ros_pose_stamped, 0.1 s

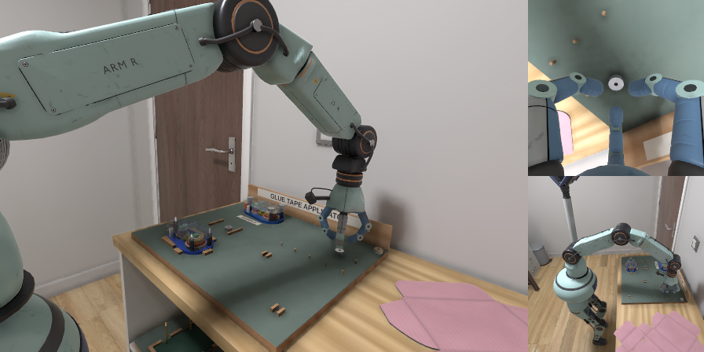R 614 -130 49, -1 1 -100, 92 39 -1, 34, tips 0 -25 132, 21 13 132, -22 13 132. Base. Camera 15 -418 357, 72 66 -23, 68 -73 4
pose: {position: {x: 0.6138, y: -0.1302, z: 0.0491}, orientation: {x: -0.552, y: -0.834, z: -0.001, w: 0.009}}
gripper: {position: 0.0340}
thumb: {thumb_x: 0.0000, thumb_y: -0.0253, thumb_z: 0.1324}
index: {index_x: 0.0212, index_y: 0.0126, index_z: 0.1324}
middle: {middle_x: -0.0216, middle_y: 0.0126, middle_z: 0.1322}
base: {forward: 0.0000, left: 0.0000, turn_left: 0.000}

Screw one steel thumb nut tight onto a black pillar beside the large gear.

pose: {position: {x: 0.6138, y: -0.1302, z: 0.0411}, orientation: {x: -0.570, y: -0.822, z: 0.000, w: 0.007}}
gripper: {position: 0.0345}
thumb: {thumb_x: 0.0000, thumb_y: -0.0252, thumb_z: 0.1324}
index: {index_x: 0.0214, index_y: 0.0126, index_z: 0.1325}
middle: {middle_x: -0.0214, middle_y: 0.0132, middle_z: 0.1315}
base: {forward: 0.0002, left: 0.0000, turn_left: 0.000}
